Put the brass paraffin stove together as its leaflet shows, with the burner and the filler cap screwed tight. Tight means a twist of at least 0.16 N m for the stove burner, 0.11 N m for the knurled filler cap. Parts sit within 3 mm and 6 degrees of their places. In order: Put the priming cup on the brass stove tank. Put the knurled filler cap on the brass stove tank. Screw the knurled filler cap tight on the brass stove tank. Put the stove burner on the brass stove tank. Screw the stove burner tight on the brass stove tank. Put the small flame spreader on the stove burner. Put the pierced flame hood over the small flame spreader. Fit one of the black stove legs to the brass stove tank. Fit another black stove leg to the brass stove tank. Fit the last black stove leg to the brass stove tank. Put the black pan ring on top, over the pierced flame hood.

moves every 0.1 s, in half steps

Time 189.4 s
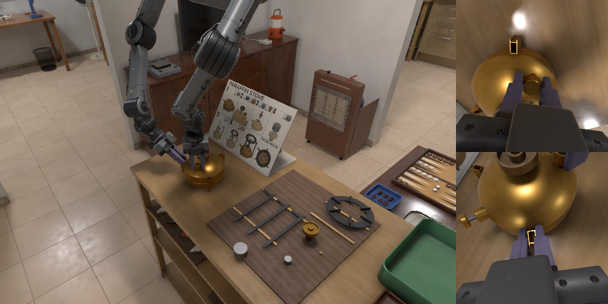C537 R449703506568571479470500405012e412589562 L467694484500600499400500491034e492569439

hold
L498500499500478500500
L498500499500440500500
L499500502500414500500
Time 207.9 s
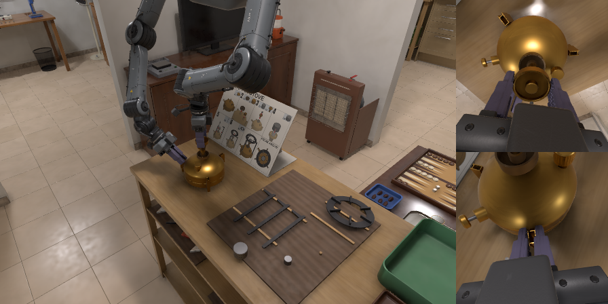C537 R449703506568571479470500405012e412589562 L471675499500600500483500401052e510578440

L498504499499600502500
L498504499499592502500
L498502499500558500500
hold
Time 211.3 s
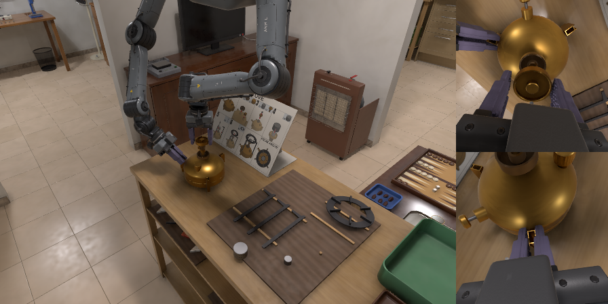C537 R449703506568571479470500405012e412589562 L471675499500600500600500490060e527589450

L499500502500402500500
L500502500500402500500
L500502500500400500500
L500500500500400500500
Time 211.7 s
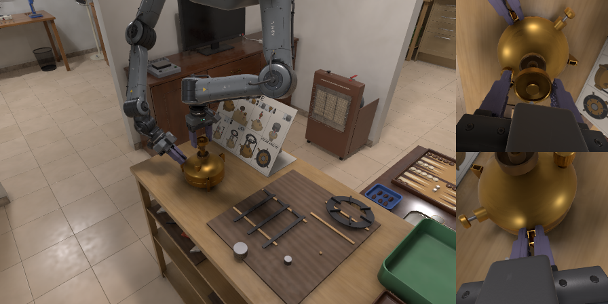C537 R449703506568571479470500405012e412589562 L471675499500600500571500570060e534594458

L500500500500400500500
L500500500500402500500
L500500500500402500500
L500500500499400502500
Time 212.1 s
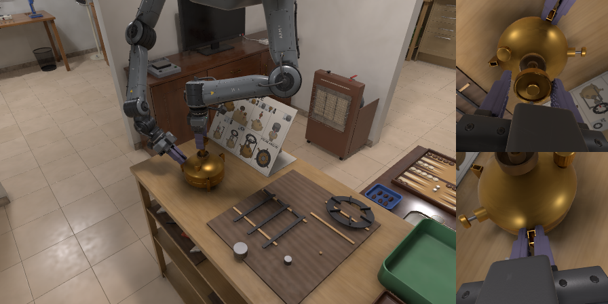C537 R449703506568571479470500405012e412589562 L471675498500600500502500600060e541598469

L499500502499400502500
L499500502500402500500e531510559
L500498500500402500500
L500498500500402500500
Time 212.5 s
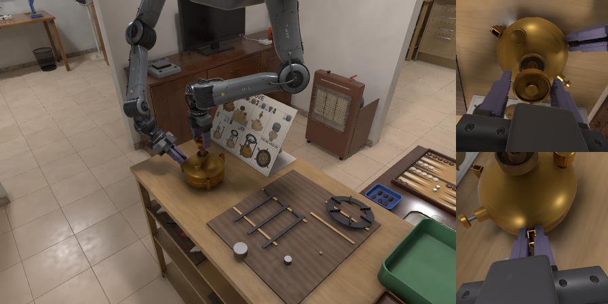C537 R449703506568571479470500405012e412589562 L471675499500600500439500579060e549601483

L500500500500402500500
L497500500499402502500
L499498502499412502500
L500498500499448502500
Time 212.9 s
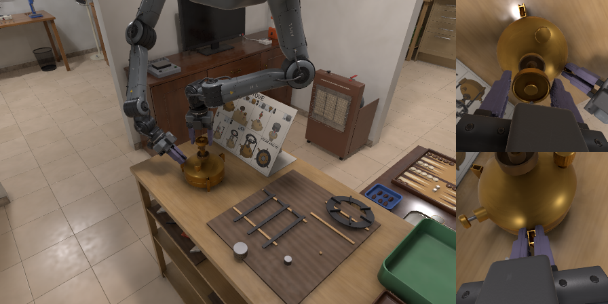C537 R449703506568571479470500405012e412589562 L471675499500600500401500512060e555601492

L500500500
hold
hold
L500500500500500500485
hold
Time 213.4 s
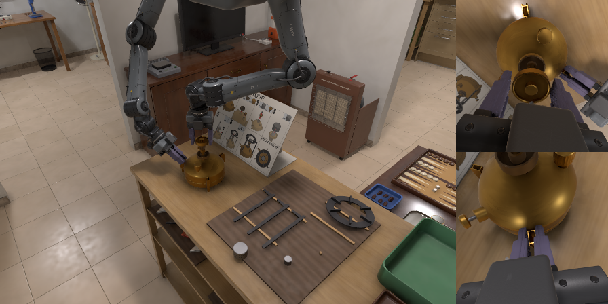C537 R449703506568571479470500405012e412589562 L471675499500600499400500510060e556600491

hold
hold
L499500502500512500500
L499500502500550500500e484504481
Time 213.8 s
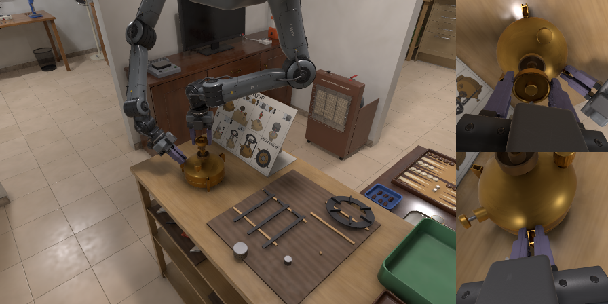C537 R449703506568571479470500405012e412589562 L471675499500600499401500513052e555600491

L497500500500588500490
L498500499500604500500
L498500499500606500500e468500448
L498500499500606500500
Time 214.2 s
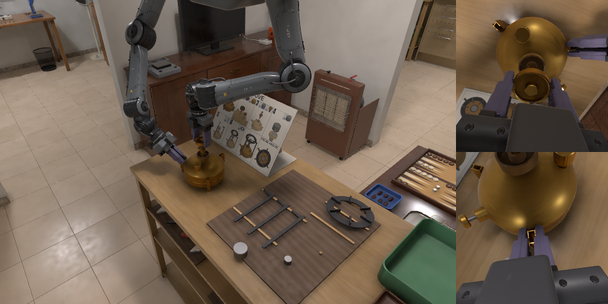C537 R449703506568571479470500405012e412589562 L471675499500600500435500576052e549601483

L498500499500606500500
L498500499499606502500
L500500497499606502500
L500500497498606499500
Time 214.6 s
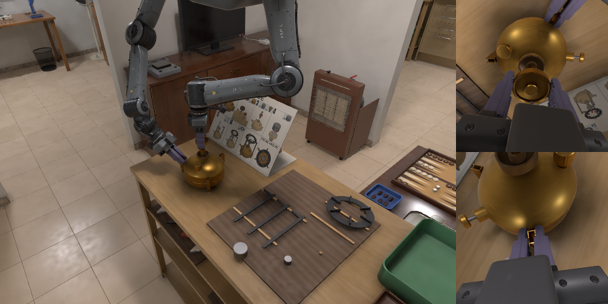C537 R449703506568571479470500405012e412589562 L471675499499600500511500599052e542598468

L500500497498606499500
L498500496497606500500e459476443
L498500496497606500500
L498500496497604500500
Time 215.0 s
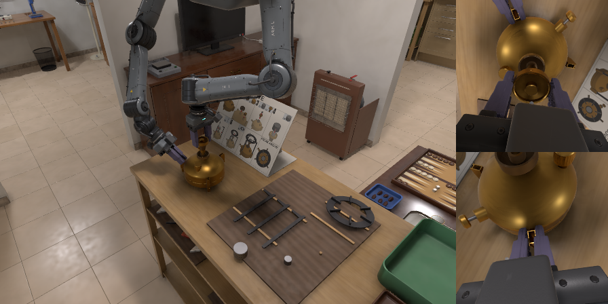C537 R449703506568571479470500405012e412589562 L471675499500600500580500560052e533594457

L498500496499604502500
L498500496499606502500
L497500495499606502500
L495500496499606502500
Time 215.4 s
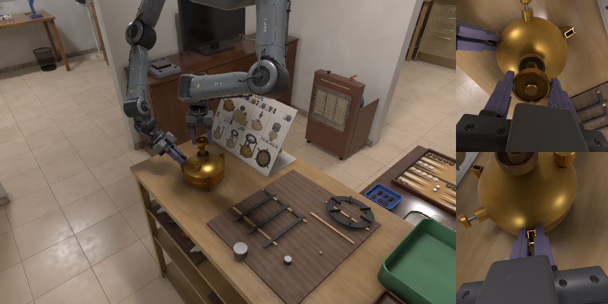C537 R449703506568571479470500405012e412589562 L471675499500600500599500483052e525589449

L495500496499606502500
L495500496499606502500
L495500496499606502500
L494500498499606502500
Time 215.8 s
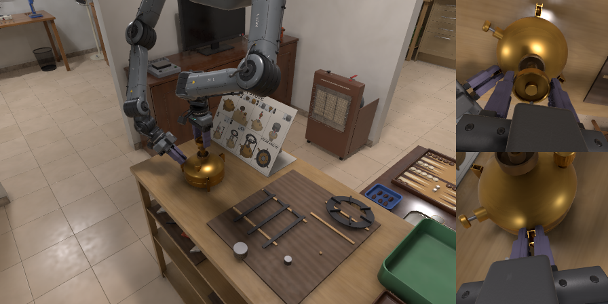C537 R449703506568571479470500405012e412589562 L471675499500600500555500417052e518584444

L494500498499606502500
L496500499499604502500
L496500499499604502500
L496500499499606502500
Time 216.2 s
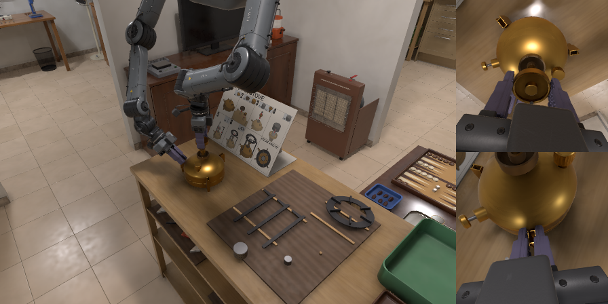C537 R449703506568571479470500405012e412589562 L471675499500600500478500402052e510578440

L496500499499606502500
L496500499500606500500
L497500500500606500500
L497500500499606502500
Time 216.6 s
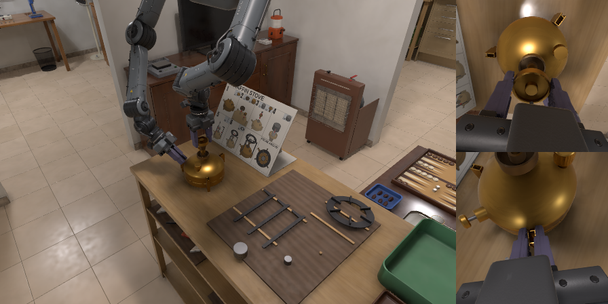C537 R449703506568571479470500405012e412589562 L471675499500600500414500450052e501572437

L497500500500606500500
L497500500500606500500
L497500500499594502500
L500500500499554502500
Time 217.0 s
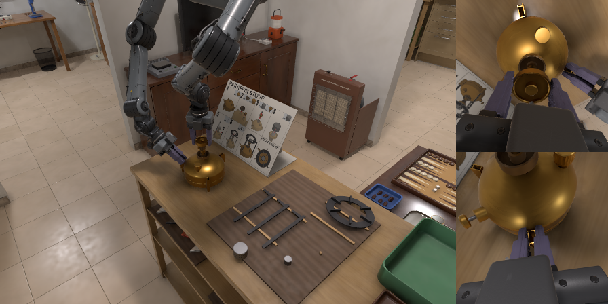C537 R449703506568571479470500405012e412589562 L471675499500600500403500526052e490565437

L500500500500516500500
L500500500500502500500
hold
L500500500500500500514
L500500500500500500508
hold
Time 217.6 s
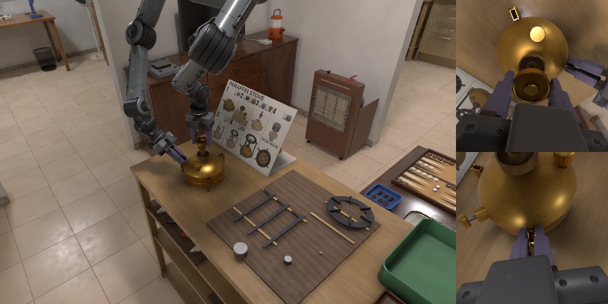C537 R449703506568571479470500405012e412589562 L471675499500600500405500533052e489564438

hold
hold
hold
L500500500500490500500
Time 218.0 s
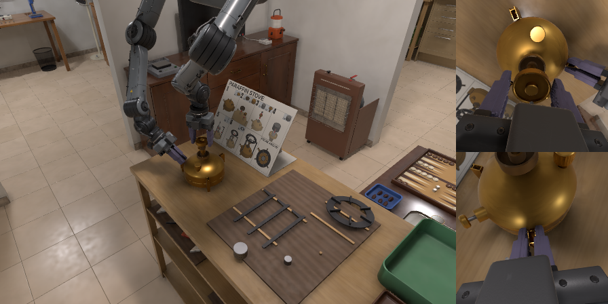C537 R449703506568571479470500405012e412589562 L471675499500600500405500532060e490564438

L499500502500452500500
L499500502500414500500
L500500500500398500500
L500500500502396501500
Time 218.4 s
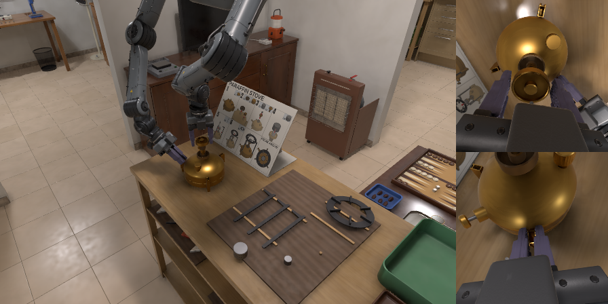C537 R449703506568571479470500405012e412589562 L471675499500600500405500468060e496569437

L500500500502398501500
L500500500500398500500
L499502502500396500500
L499502502500396500500
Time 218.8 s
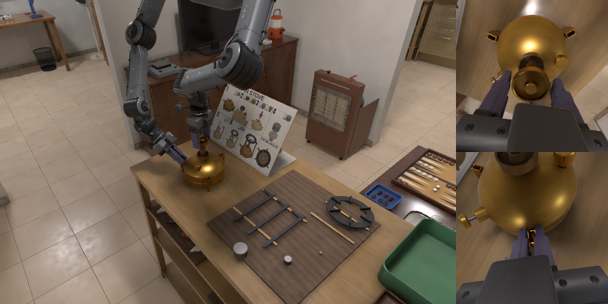C537 R449703506568571479470500405012e412589562 L471675499500600500458500409060e506576438

L500500500500398500500
L498500499499398502500
L499500502499396502500
L500500500500396500500
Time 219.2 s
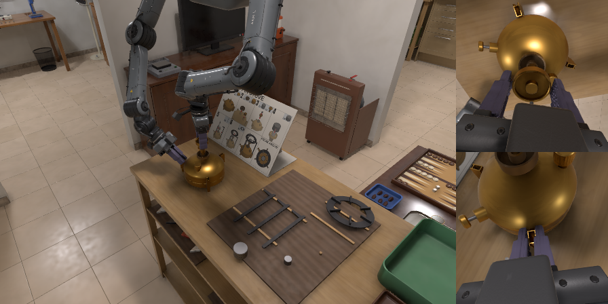C537 R449703506568571479470500405012e412589562 L471675499500600500536500407060e515582442

L500500500500398500500
L499500502500398500500
L499500502502396501500
L498500499500396500500
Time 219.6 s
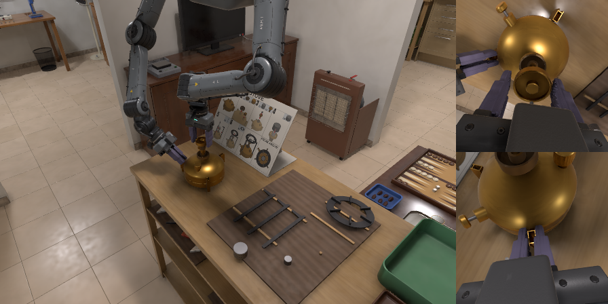C537 R449703506568571479470500405012e412589562 L471675499500600500592500461060e523587447

L498500499500398500500
L499502502500398500500
L500502500500396500500
L500500500500396500500e530518529
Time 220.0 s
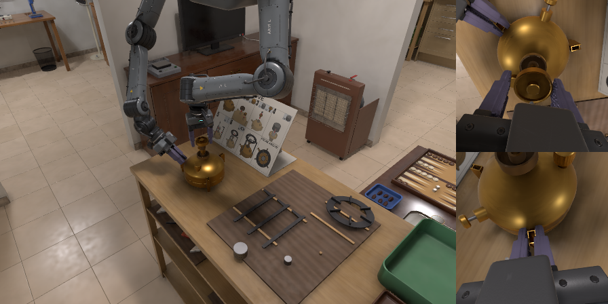C537 R449703506568571479470500405012e412589562 L470676499500600500592500539060e530592454

L500500500500398500500
L500500500499398502500
L500500500499396502500
L500500500500396500500
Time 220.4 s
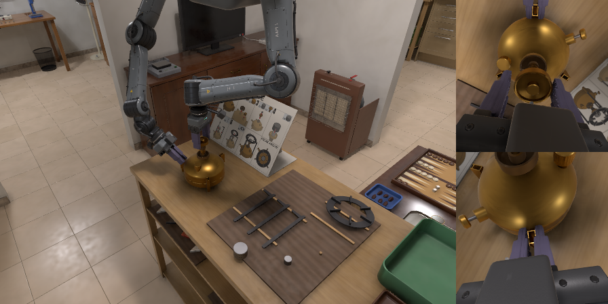C537 R449703506568571479470500405012e412589562 L471675498500600499545501589060e538596462

L499500502502398501500
L500500500500398500500
L500500500500398500500
L500500503500398500500
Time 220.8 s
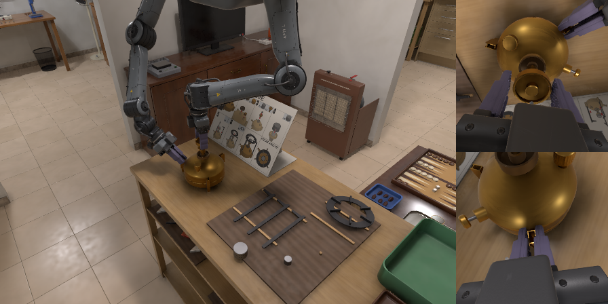C537 R449703506568571479470500405012e412589562 L471676499500600500467500594060e546600477

L500498500499398502500
L499498502499398502500e531500540
L498500499499398502500
L499500502500408503500
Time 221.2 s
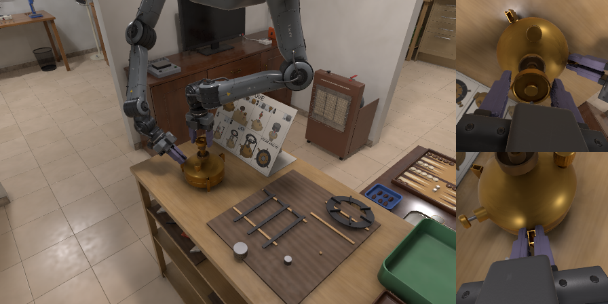C537 R449703506568571479470500405012e412589562 L471676499500600500406500533060e553601488

L500498500502446501500
hold
hold
hold
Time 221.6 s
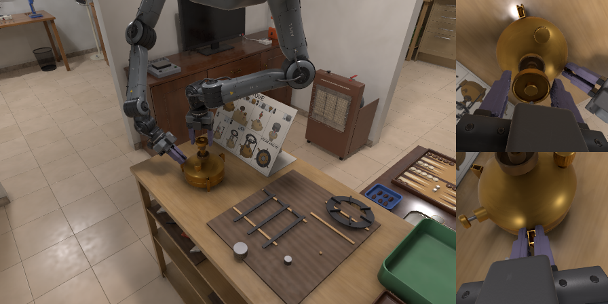C537 R449703506568571479470500405012e412589562 L471675498500600500402500519060e555600491

L499500502499500502485
hold
hold
hold
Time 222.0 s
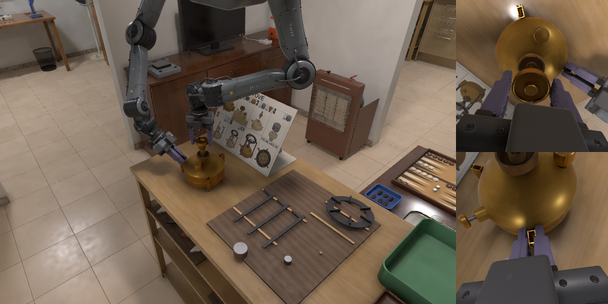C537 R449703506568571479470500405012e412589562 L471675499499600500402499519053e555600490

L500500500
hold
L500500500500510500500
L499500502500548500500
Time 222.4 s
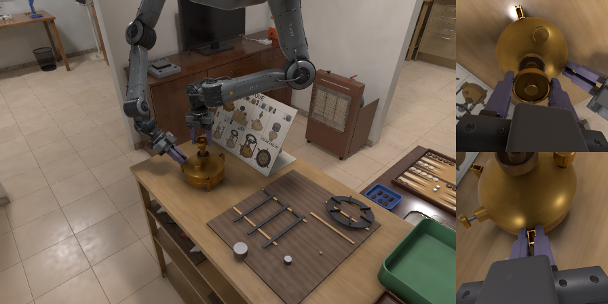C537 R449703506568571479470500405012e412589562 L471675499499600500404499527052e555600490

L499500502500586500490e474504469
L500500500498600499500
L500500500498602499500
L498500499498602499500e462494443
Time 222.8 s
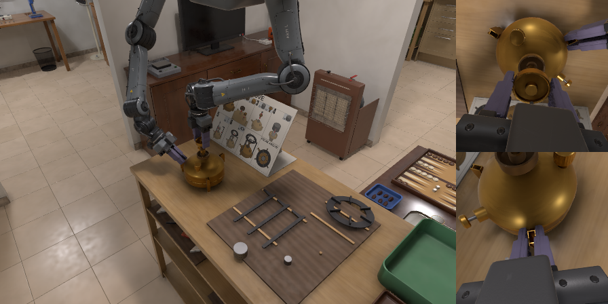C537 R449703506568571479470500405012e412589562 L471675499499600500449500586052e549601481

L498500499498602499500
L500500497498602499500
L500500497498602499500
L500500497497602500500
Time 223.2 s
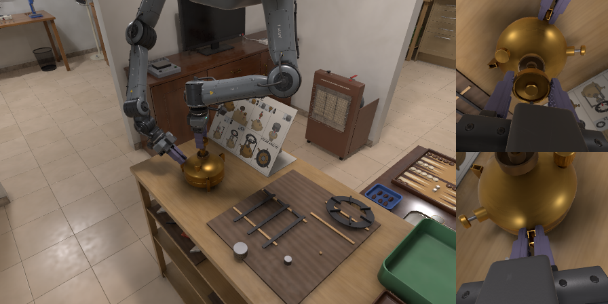C537 R449703506568571479470500405012e412589562 L471676499500600501526499597052e541598467

L500500497497602500500
L498500496497600500500
L498500496497600500500
L498500496497602500500
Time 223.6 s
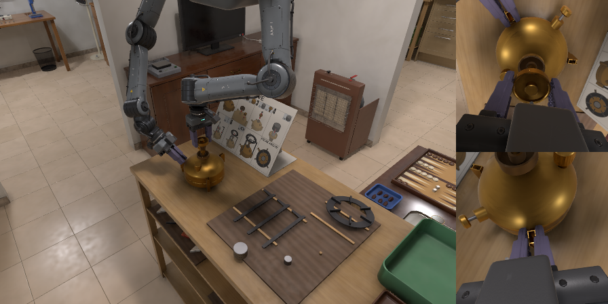C537 R449703506568571479470500405012e412589562 L471676499500600501586499550052e533594457

L498500496499602502500
L497500495499602502500
L497500495497602503500
L495500496497600503500
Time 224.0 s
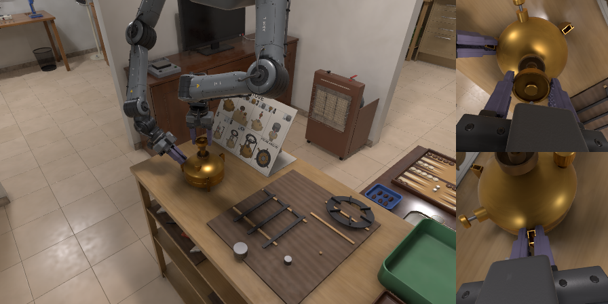C537 R449703506568571479470500405012e412589562 L471676499500600500596500474052e526589449

L495500496499600502500
L495500496499602502500
L495500496499602502500
L494500498499602502500e458472475
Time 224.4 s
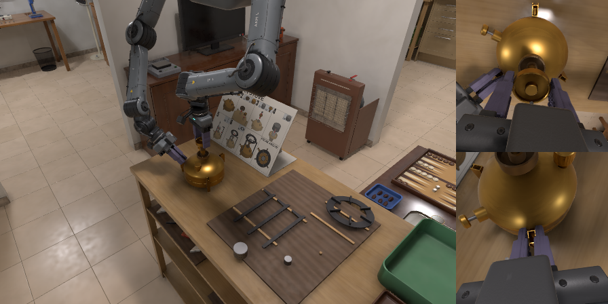C537 R449703506568571479470500405012e412589562 L471676499500600500549500413052e518584444

L494500498499602502500
L494500498499602502500
L496500499499600502500
L496500499499600502500
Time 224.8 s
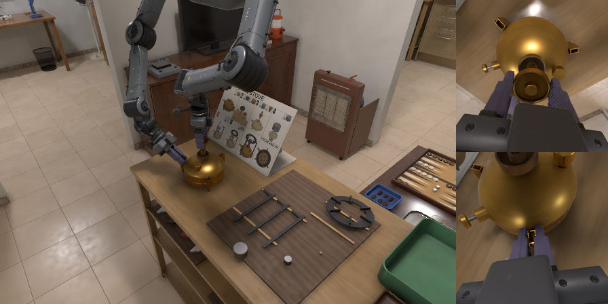C537 R449703506568571479470500405012e412589562 L471676499500600500473500404052e509578440

L496500499499602502500
L496500499499602502500
L496500499500602500500
L497500500499602502500
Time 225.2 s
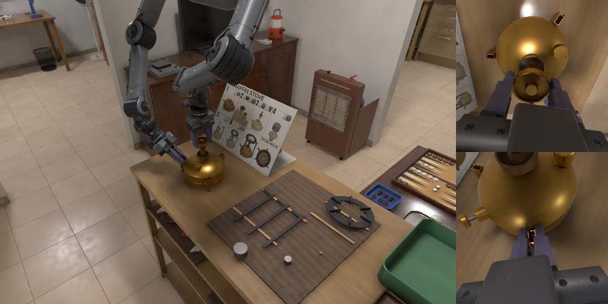C537 R449703506568571479470500405012e412589562 L471676499500600500413500451052e500572437

L497500500499602502500
L497500500500604500500
L499500502500594500500
L499500502499558502500
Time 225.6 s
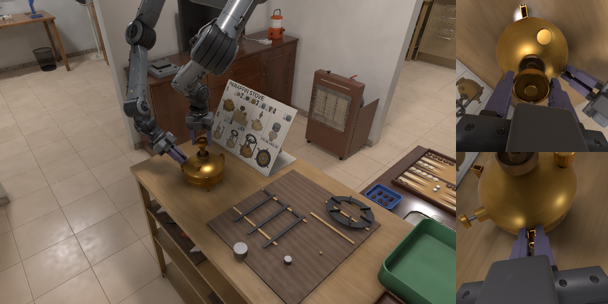C537 R449703506567570478469500405012e412589562 L471676498500600500402500518052e491565437

L500500503500520500500
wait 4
L500500503
L502500504
hold
hold
L500500500500500500500
